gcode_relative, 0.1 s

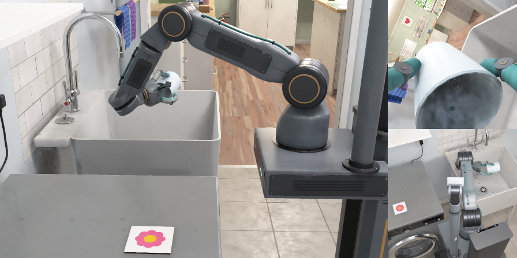R 480 -379 104, -44 -89 -10, 8 7 -99, 72, tips 0 -47 146, 37 21 147, -37 22 146. Camera 329 1230 577, 3 -93 -36, -100 -3 0

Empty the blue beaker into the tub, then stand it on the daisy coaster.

G91 G1 X-0.5 Y17.1 Z1.0 A3.7 B-1.2 C0.0 S57.4
